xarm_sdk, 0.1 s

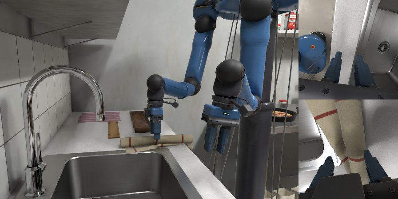R 434 83 58, 0 0 -100, -3 -100 0, 66. L 336 428 121, 18 2 -98, 98 -3 18, 30. Base. Camera 646 1001 370, -20 -97 -17, -98 20 0
right.set_servo_cartesian([434.2, 83.2, 57.6, -180.0, 0.0, -1.7])
right.set_gripper_position(600)
left.set_servo_cartesian([335.6, 427.8, 121.1, 169.8, -1.3, 88.6])
left.set_gripper_position(269)
base.move(0.0, 0.0, 0.0)

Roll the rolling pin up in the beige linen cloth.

right.set_servo_cartesian([433.7, 62.7, 36.9, -180.0, 0.1, -1.8])
left.set_servo_cartesian([335.4, 427.5, 121.5, 169.8, -1.4, 88.6])
base.move(0.0, -0.2, 0.0)
